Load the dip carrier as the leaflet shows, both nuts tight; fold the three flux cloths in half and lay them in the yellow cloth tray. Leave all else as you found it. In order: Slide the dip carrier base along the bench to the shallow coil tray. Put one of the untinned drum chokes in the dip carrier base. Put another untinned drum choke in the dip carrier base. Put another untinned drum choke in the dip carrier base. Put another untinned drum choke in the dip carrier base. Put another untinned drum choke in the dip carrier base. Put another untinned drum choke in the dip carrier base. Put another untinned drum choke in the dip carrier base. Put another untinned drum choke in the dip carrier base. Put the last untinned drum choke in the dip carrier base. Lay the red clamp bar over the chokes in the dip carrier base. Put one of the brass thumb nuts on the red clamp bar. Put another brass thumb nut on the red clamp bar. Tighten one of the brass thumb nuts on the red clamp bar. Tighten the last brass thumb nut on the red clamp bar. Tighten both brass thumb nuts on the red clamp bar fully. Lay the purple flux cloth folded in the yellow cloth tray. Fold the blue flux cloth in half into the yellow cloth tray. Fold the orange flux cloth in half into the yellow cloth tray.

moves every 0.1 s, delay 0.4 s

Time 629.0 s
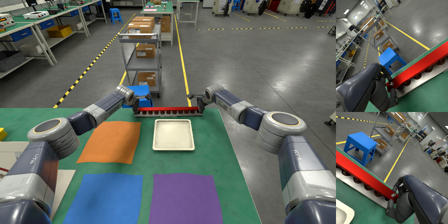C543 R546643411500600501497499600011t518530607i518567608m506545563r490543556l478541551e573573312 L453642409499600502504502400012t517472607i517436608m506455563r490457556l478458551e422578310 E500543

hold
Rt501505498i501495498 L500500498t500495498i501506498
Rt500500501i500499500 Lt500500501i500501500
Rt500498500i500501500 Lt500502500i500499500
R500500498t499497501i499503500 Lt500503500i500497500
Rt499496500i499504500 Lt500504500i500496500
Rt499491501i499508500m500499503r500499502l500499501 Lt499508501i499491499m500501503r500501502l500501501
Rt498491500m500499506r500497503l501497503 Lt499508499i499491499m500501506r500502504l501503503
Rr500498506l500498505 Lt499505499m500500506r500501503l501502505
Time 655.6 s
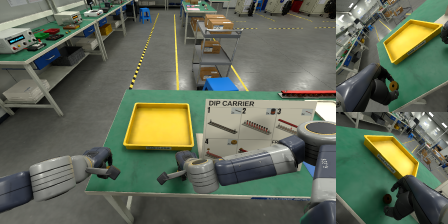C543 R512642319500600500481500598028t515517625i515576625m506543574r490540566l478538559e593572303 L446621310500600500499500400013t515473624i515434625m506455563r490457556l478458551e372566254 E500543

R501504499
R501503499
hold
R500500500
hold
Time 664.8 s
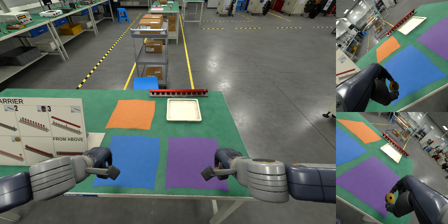C543 R543621309500600500501500600013t514527624i516566625m507545562r490543556l478542551e617553273 L445621310499600500499500400013t515473624i515434625m506455563r490457556l478458551e370566254 E500543

hold
hold
hold
Lt500491498
hold
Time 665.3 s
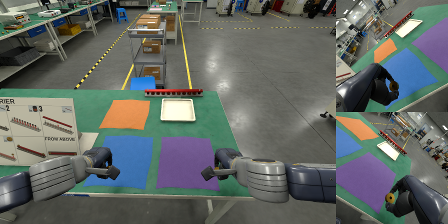C543 R543621309500600500501500600013t514527624i516566625m507545562r490543556l478542551e619553273 L445621310499600500499500400013t515473624i515434625m506455563r490457556l478458551e371566254 E500543

Rt502509499
hold
hold
hold
R500500505 L501500505
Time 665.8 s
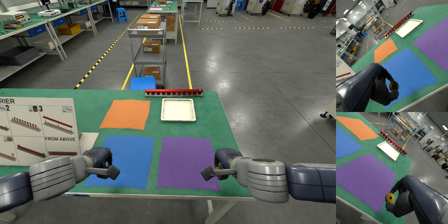C543 R543621309500600500501500600013t514527624i516566625m507545563r490543556l478542551e619553273 L446621310500600500499500400013t515473624i515434625m506455563r490457556l478458551e372566254 E500543

R500500513 L502500513
R500501522 L503501522
R500501529e496499508 L503501529
R500502536t502510497e494498512 L504502536
R500502542e492498515 L505502542
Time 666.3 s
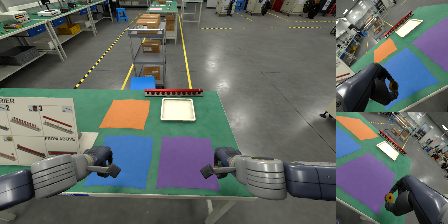C543 R543622311500600500501500600013t515527625i516565625m507545563r490543556l478542551e619553273 L446622312500600500499500400013t515473624i515434625m506455563r490457556l478458551e372566255 E500543

R500502545e491502516 L505502544
R500502545e490501517 L505502544
R500502544e488502518 L505502544
R501502544e489503517 L506502544
R500502544e487505518 L505502544
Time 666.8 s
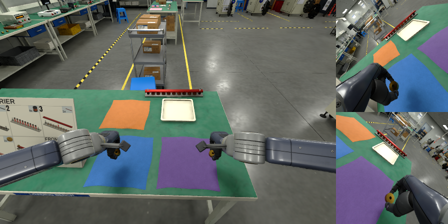C543 R543623331500600499501501600013t516527625i516565625m507545562r490543556l478542551e616552279 L448623331500600499499499400013t515473624i515434625m506455563r490457556l478458551e376568268 E500543

R500502545e485505519 L505502544e518500526
R500502545e484506519 L505502544501499500500e520500526
R501501545e483506519 L505501544e521500525
R501502544e481507519 L505502544e523503524
R500502544e479508520 L505502544e525502524
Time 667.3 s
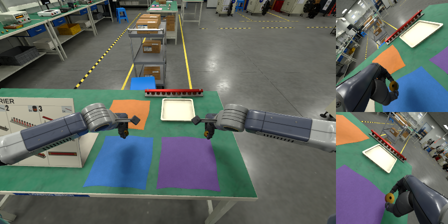C543 R543624356500600499501501600013t516527625i516565625m507545563r490543556l478542551e610553288 L451624356500600499499499400013t515473624i515434625m506455563r490457556l478458551e384568284 E500543

R500502545e476510520 L505502544e528502524
R500502544e474511519 L505501543e530503523
R500502538501500500500e475510517 L505502538e529501520
R500501531e478510513 L504501531
R501500522e482508510 L502499522
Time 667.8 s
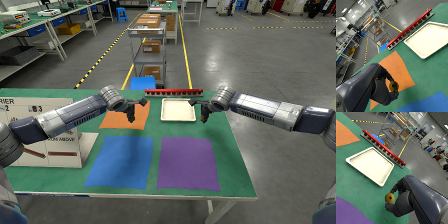C543 R543626381500600499501501600013t516527625i516565625m507545563r490543556l478542551e599557299 L454626381500600499500499400013t515473624i515434625m506455563r490457556l478458551e396568297 E500543

R501499515e486506507 L501499514
R500498507e490503506 L501499507
R500499501e495501503
R500499499501500500500
hold
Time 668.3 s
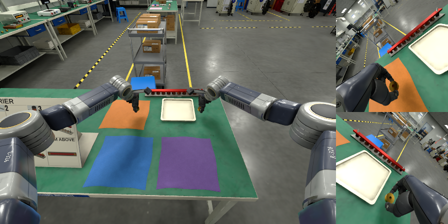C543 R543627399500600499500501600013t516527625i516565625m507545562r490543556l478542551e587562307 L456627399500600500500500400013t515473624i515434625m506455563r490457556l478458551e410568307 E500543

hold
hold
B502500500
B509499500
B519498500
B529496500
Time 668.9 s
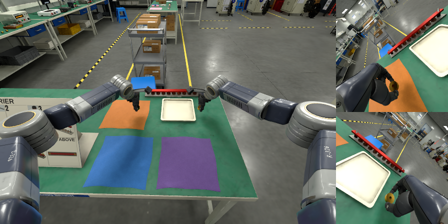C543 R543627400500600500500500600013t516527625i516565625m507545562r490543556l478542551e586562308 L456627400500600500500500400013t515473624i515434625m506455563r490457556l478458551e412569308 E500543

B537495500
B542495500
B546495500
B547494500
L499498498 B546494500
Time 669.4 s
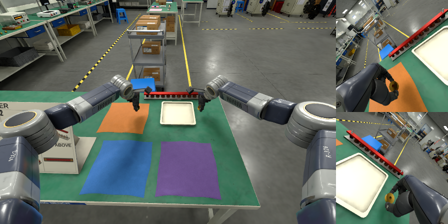C543 R544627401500600500500500600013t516527625i516565625m507545563r490543556l478542551e585562307 L456627401500600500500500400013t515473624i515434625m506455563r490457556l478458551e413569307 E500543

Rt500510498i501492498 B544494500
B539495500
B532496500
B524497500
B515498500
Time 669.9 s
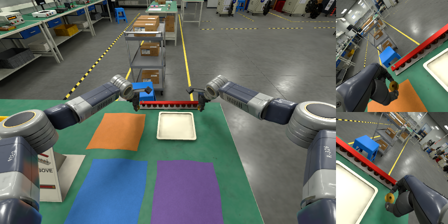C543 R543628400500600500500500600013t516527625i516565625m507545562r490543556l478542551e585562305 L456628400500600500500500400013t515473624i515434625m506455563r490457556l478458551e412569305 E500543

hold
hold
hold
hold
hold
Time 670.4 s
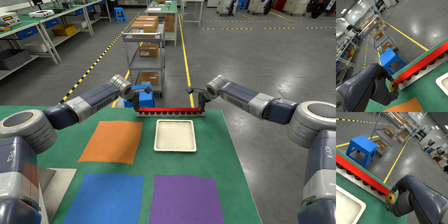C543 R543628400500600500500500600013t515527625i516566625m507545563r490543556l478542551e586562306 L456628400500600500500500400013t515473624i515434625m506455563r490457556l478458551e412568306 E500543

hold
hold
hold
hold
hold
